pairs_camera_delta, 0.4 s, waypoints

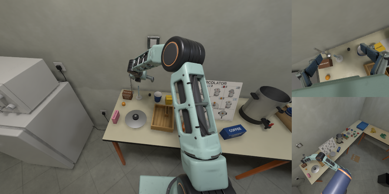R -22 -138 907, 15 9 98, 97 16 -17, 138. Base. Camera 772, 0 -71 -71

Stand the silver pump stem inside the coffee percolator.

position x=-93 y=-26 z=+20 rotation rx=+4.0 ry=-9.7 rz=-10.0 | base forward=+0 left=+0 turn_left=+0.0
